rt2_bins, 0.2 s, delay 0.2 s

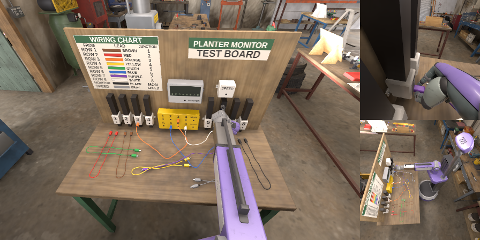R 710 -316 936, 51 -14 -85, -41 -91 -10, 0, tips 12 37 121, 16 65 123, 7 32 70, -8 28 64, -17 31 56. Base. Camera 38 154 1692, 73 -14 -67, -19 -98 0

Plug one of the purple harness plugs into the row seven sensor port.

0 117 150 144 131 137 142 217 128 126 128 128 129 128 128 128 132 128 129 132 128 129 133 128 128 128
